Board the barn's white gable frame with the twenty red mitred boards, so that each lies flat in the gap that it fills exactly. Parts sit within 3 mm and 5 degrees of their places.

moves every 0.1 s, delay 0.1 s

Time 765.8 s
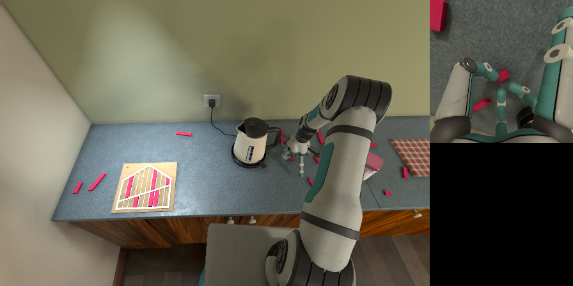C553 R596723392500600500402500519027t500478633i613464629m513517633r488517632l392465633e575579334

R499507498
R499506498
R500504499
R500502499t500502500m499499500r501499500
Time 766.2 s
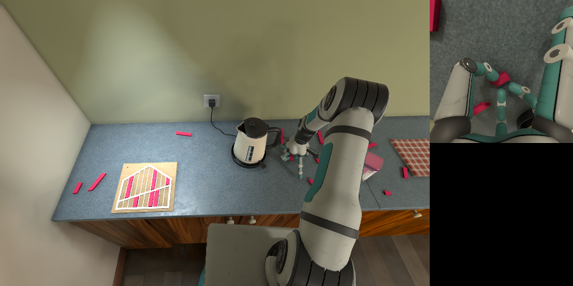C553 R596726391500600500402500519027t500478633i613464629m513517633r488517632l392465633e575581335

Rt500505500m497496500r503496500
R500499498t500505500
R500499498t500505500m497496500r503496500
Rt500505500m497496500r503496500
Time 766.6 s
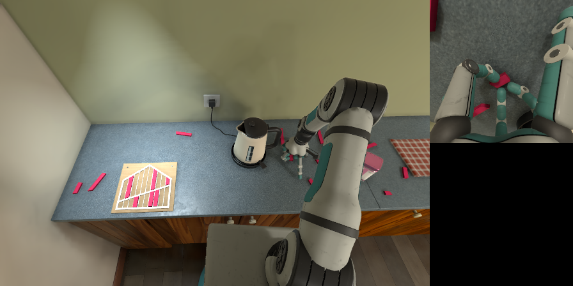C553 R596727391500600500402500519019t500483633i613464629m511514633r490514633l392465633e575581335

Rt500500499m499500500r500499500
Rt500501499i499500501m499498498r500498498l497499497
R500499499i498500502l498499498
R499491498
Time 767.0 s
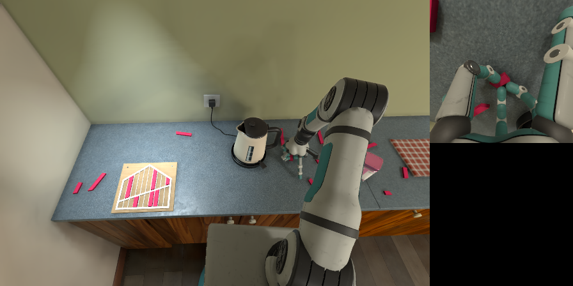C553 R596727391500600500402500519017t500484633i612464630m509514633r491514633l392465634e575581335

R498483494i498501502m500499499r500499499l498499498
R492473481500499500500
R485467467
R475470457500499500500
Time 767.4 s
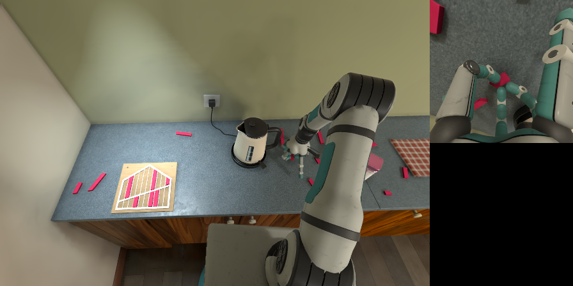C553 R593718385500600500402500518017t500483633i610464632m509514633r491513632l393465634e572569329

R467479451499499500500
R460488451499498500500
R455493455
R450496460500498501500
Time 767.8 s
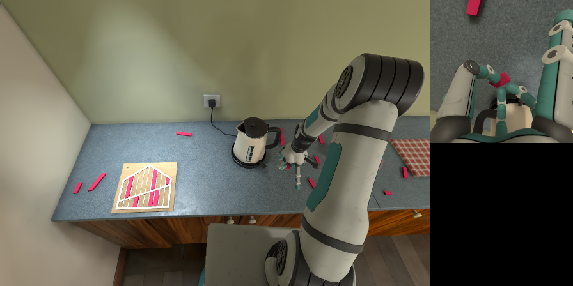C553 R578710366501600500401500516017t500483633i610464632m509514632r491513632l393465634e563556320

R447498464500498501500
R444499469499498500500
R442499473499498500500
R440499478500498501500
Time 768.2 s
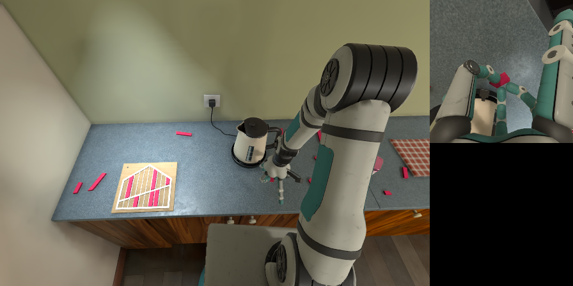C553 R555709352501600500401501513017t500483633i610464632m509514632r491513632l393465634e549551317

R439500481500498501500
R438499484500498501500
R438499487500497501500
R437499489
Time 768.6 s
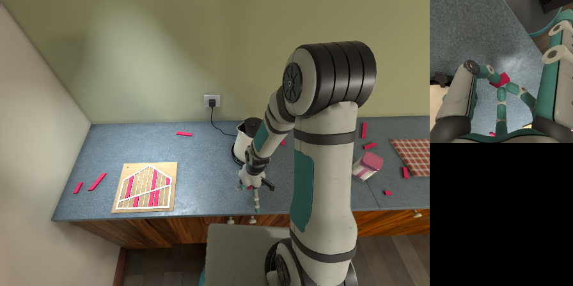C553 R528709344501600500401501510017t500483633i610464632m509514632r491513632l393465634e533549314

R436500491499498501500
R436500492499497501500
R436499494500497501500
R436499495500498501500
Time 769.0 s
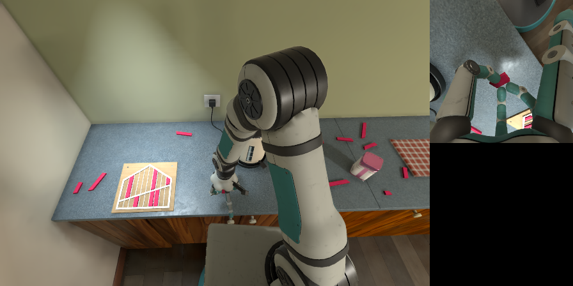C553 R501710340501600500400501506017t500483633i610464632m509514632r491513632l393465634e516551309

R436499496500498501500
R435499496500498501500
R435499497500498501500
R436499497500498502500
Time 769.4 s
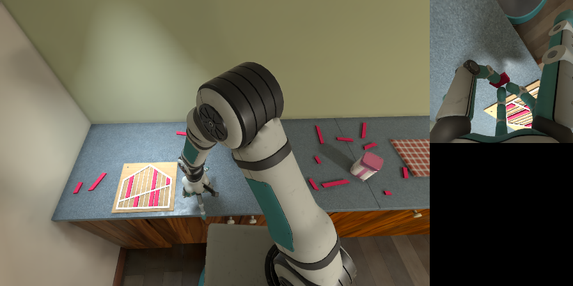C553 R473709338501600500400501503017t500483633i610464632m509514632r491513632l393465634e503556305

R436499496500498502500
R437499496500498501500
R437499496500498500500
R437500495500498501500
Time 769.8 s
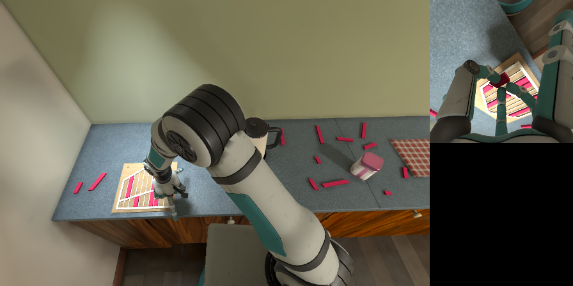C553 R445709337501600500400501500017t500483633i610464632m509514632r491513632l393465634e491564302

R437500493500498501500
R438503491500498501500
R439507490
R445515489500499501500
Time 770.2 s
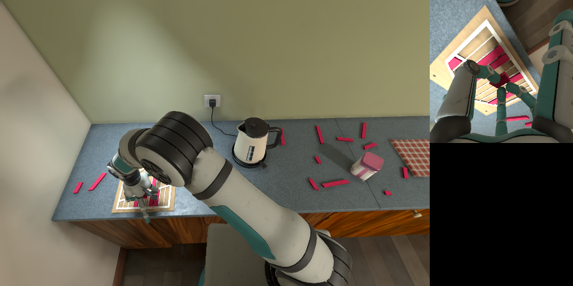C553 R418711334501600500400501497017t500483633i610464632m509514632r491513632l393465634e479577298

R454521490
R472522493500499501500
R489518496
R499510499
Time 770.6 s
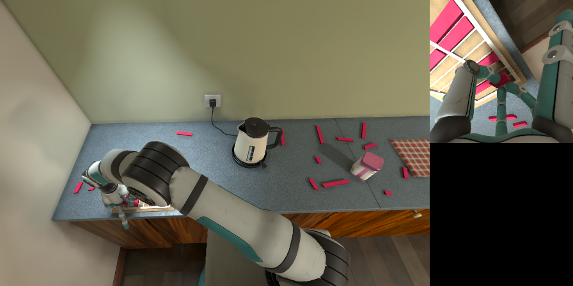C553 R401720331501600500400501496017t500483633i610465632m509514632r491513632l393465634e472592297

hold
hold
R501499499
hold
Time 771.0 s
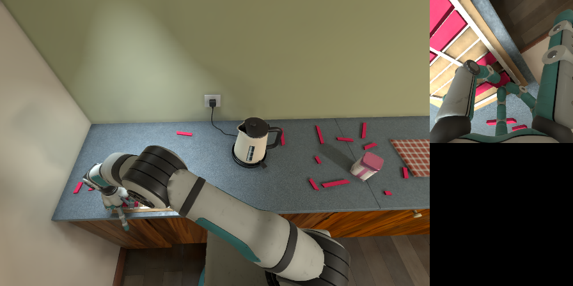C553 R401721331500600500400500496017t500483633i610465632m509514632r491513632l393465634e471592297

hold
hold
R502499499
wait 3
R501501500
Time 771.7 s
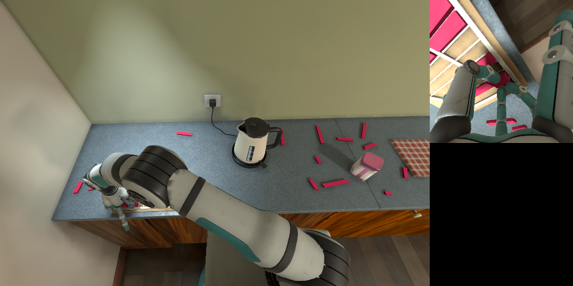C553 R401721331500600500400500496017t500483633i610465632m509514632r491513632l393465634e471592297

R501503500
R501504500
R501503500m501499500r499499500l499500499
R501503499t500501500r499500500
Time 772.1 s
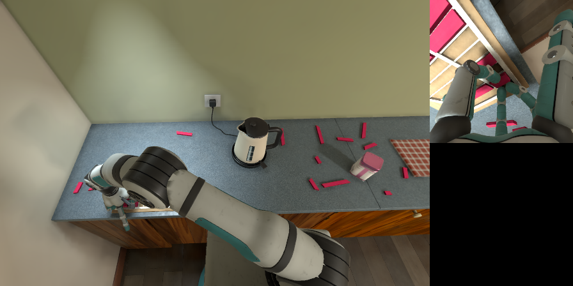C553 R401723331500600500400500496017t500483633i610464632m509514633r491513632l393465634e471594298

R501502499t500499500m500501500r500501500l499500500
Rm500501500r500501500
Rt500498500
Rt500496500i501500499m502503500r498503500l497499498
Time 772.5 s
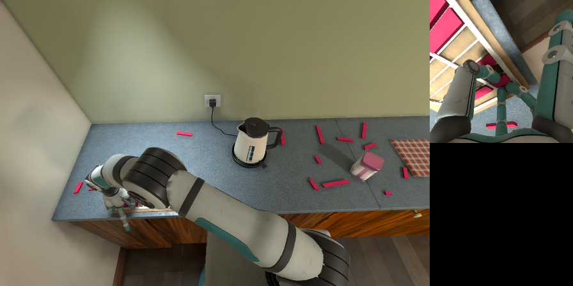C553 R401724331500600500400500496019t500482633i610464632m510514633r490514632l393465634e471594298

Rt500496500i502499498m503503500r497503500l496499497
Rl496499496
Ri503499497l497499497
R502495499
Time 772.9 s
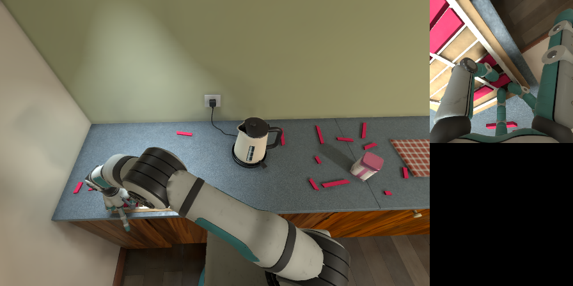C553 R401724331500600500400500496026t500479633i611464631m512517633r488517632l391465632e471594298

R505489500l496499496
R516482501500502500500
R532477501500506500500i503499497
R547479502500511500500
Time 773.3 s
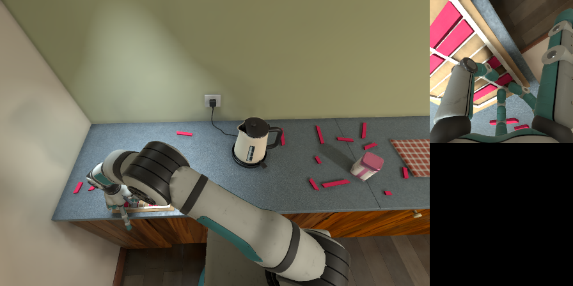C553 R408718331500600500400500500027t500478633i611464631m512517633r487517633l390465632e475585298

R558485503500515500500
R564492503500518500500
R565496504500520500500
R565498504500522499500
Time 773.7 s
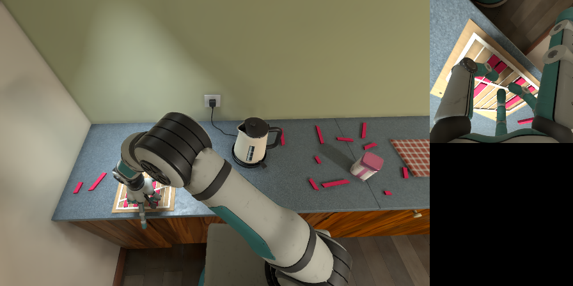C553 R434714333499600500403499526027t500478633i612464630m512517633r487517633l390465632e486569300

R565499504500524499500
R565500504500525499500
R565499504499525499500
R565499504500526500500
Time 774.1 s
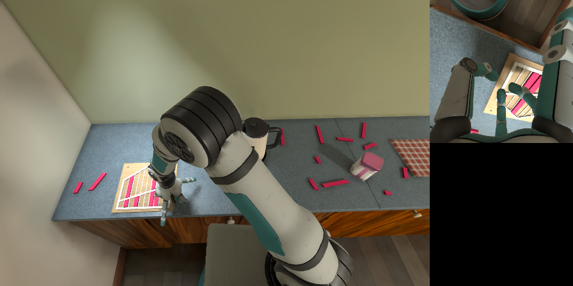C553 R461714335500600500419500559027t500478633i612464630m512517633r487517633l390465632e497560305

R565499505500527500500
R565499505500528499500
R564499505500528499500
R564500505500528499500
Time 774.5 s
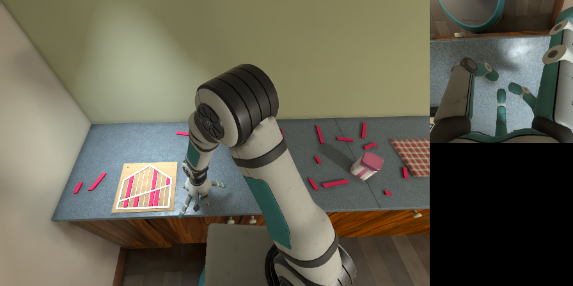C553 R489714337499600500451500587027t500478633i612464630m512517633r487517633l390465632e510555310

R565499505500529499500
R565499505500529499500
R565499506500529500500
R565500507500530500500
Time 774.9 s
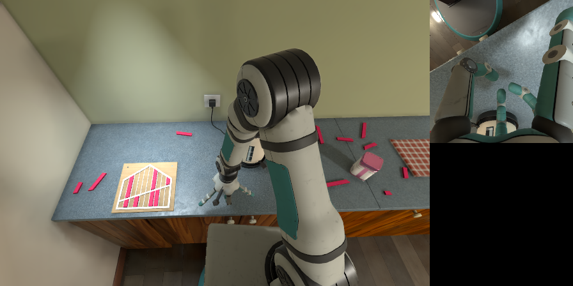C553 R517714340499600499492501600027t500478633i612464630m512517633r487517633l390465632e527553316

R565500507500529499500
R564499507500528499500
R564499507500528499500
R565499508500528499500
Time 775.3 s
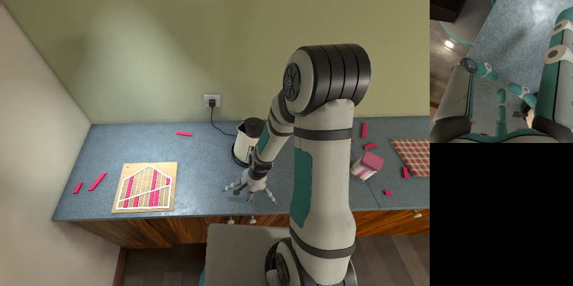C553 R544714343499600499535501594027t500478633i612464630m512517633r487517633l390465632e545552319

R565500508500527499500
R565500509500526499500
R565499510500525499500
R565499510500524499500
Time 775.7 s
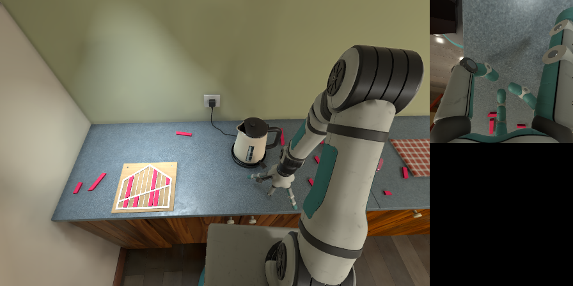C553 R571714347499600499569501572027t500478633i612464630m512517633r487517633l390465632e564554318

R565499510500523499500
R565501511500522499500
R565503511500520499500
R559508510500517499500
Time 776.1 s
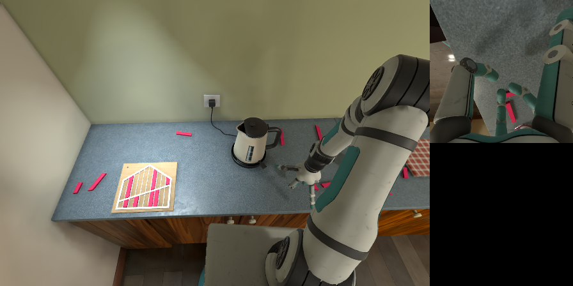C553 R599715351499600500589501546027t500478633i612464630m512517633r487517633l390465632e579559316

R551514509500515499500
R536517507500510499500
R518516504500505499500
R505510501
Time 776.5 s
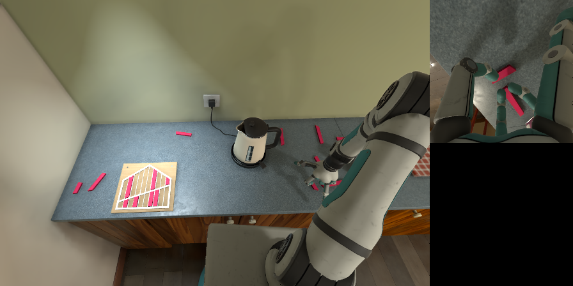C553 R615722354499600499595501531027t500478633i612464630m512517633r487517633l390465632e588567318

R501504499
R500500499501500499500
hold
hold
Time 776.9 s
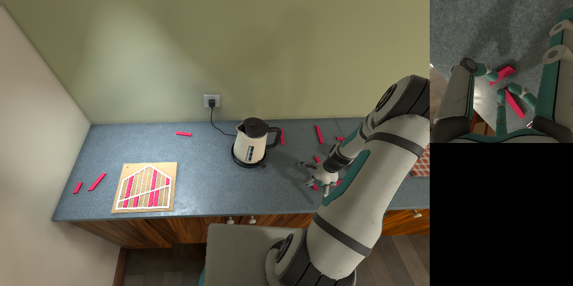C553 R616723355500600500595500531027t500478633i612464630m512517633r487517633l390465632e589568319

R499501499
R497505499
R497507499
R499507499
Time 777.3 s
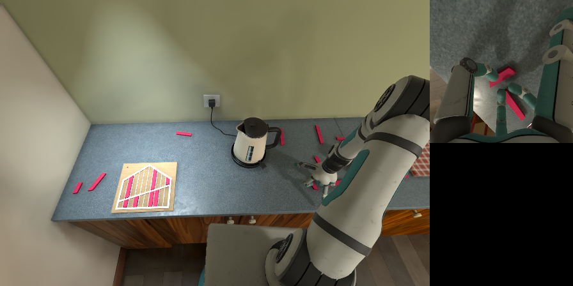C553 R615725355500600500595500531027t500478633i612464630m512517633r487517633l390465632e590569320

R500505499
R500503499t500501499i501499499l497499497
Rt500504500m498497500r502497500
R500499498t500505500m497496500r503496500
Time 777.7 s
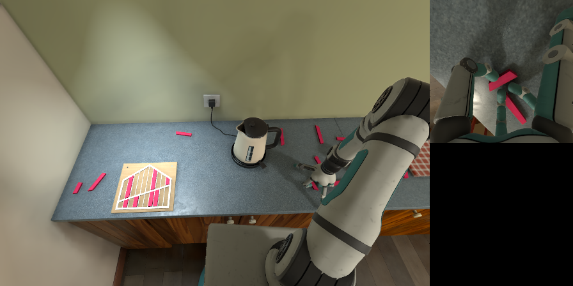C553 R615727354500600500595500531025t500480633i612463630m512517633r488517633l390465632e590571321

Rt500505500i501500499m497496500
Rt500505500m497496500r503496500
Rt500505500m497496500r503496500
Rt500501499m499499499r501499499
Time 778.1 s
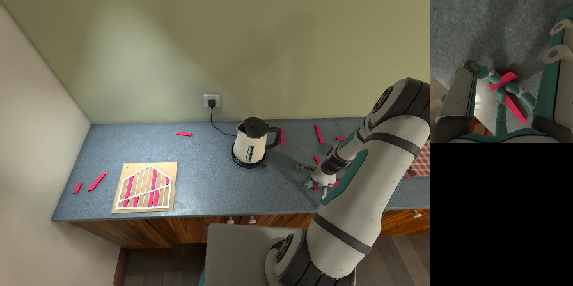C553 R615726354500600500595500531017t500484634i611464631m509514634r490514634l390465632e590571320

Rt500501498i499500500m500498498l499499499
R498496499r500499498
R496487499i499500500l500499500
R483478497500495500500i501500499r499499499
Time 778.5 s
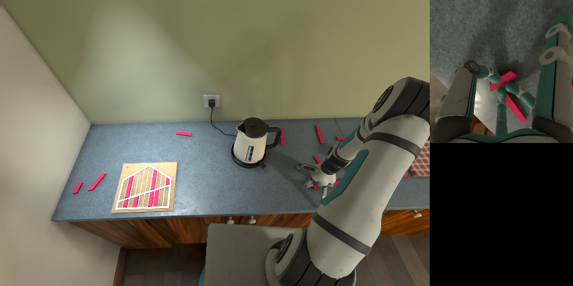C553 R614724354500600500595500531017t500484633i607465634m509513633r491514633l390464631e589569319

R466473494500488500500
R450476494500482500500
R441483494500478500500
R437490494500475500500
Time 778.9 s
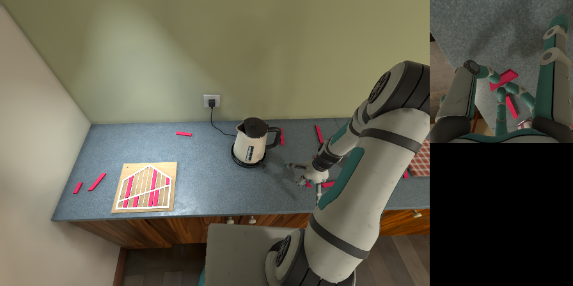C553 R595715352500600500585500553017t500483633i606466635m509513633r490514632l390464632e576558317

R436495494500473500500
R436498495500471501500
R436498497500470501500
R436499497500468501500
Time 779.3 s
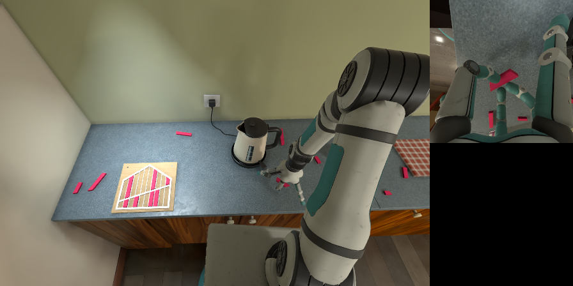C553 R567713351501600500555499583017t500483633i606466635m509513633r490514632l390464632e560554319

R435500498500467501500
R435500499500466501500
R436499500500466501500
R436499501500465501500
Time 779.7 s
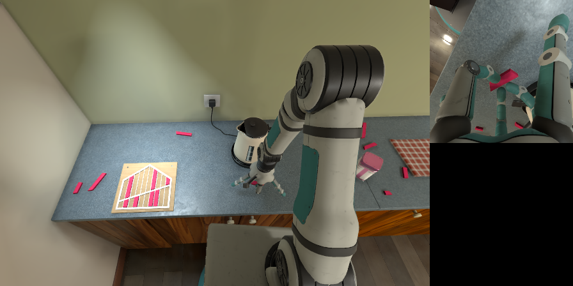C553 R540713350501600500508500600017t500483633i606466635m509513633r490514632l390464632e542553320

R436500502500465501500
R436500503500465501500
R436500503499465501500
R436499504500465501500
